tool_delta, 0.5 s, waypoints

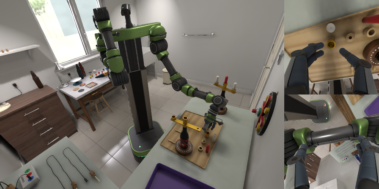R -240 214 903, 0 100 0, 28 0 -96, 126, tips 0 -75 146, 12 74 147, -12 74 147. L 390 806 698, 0 100 1, -86 0 -51, 40, tips 0 29 146, 12 -28 147, -12 -28 146. Base. Camera 1662, -7 53 85, 99 13 0

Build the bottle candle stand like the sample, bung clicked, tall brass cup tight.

R499500500500500500500 L499501543499501504499t500500500i500500500m500500500 B500500500
